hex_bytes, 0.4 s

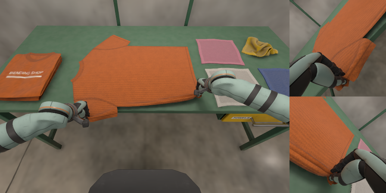R 256 542 407, 0 100 -2, 1 2 100, 0, tips 13 29 105, 18 42 105, 2 42 105. L -250 541 283, 0 100 -2, -1 -2 -100, 0, tips 13 -30 106, 18 -41 105, 4 -41 106. Base. Head 0 50. Camera 1410, 0 81 58, 100 0 0

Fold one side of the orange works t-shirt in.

8015C48308727FA802FFF800800800800800800800800800804A4E80C79C8007FCFEA800800800800800800800800800800800800800800
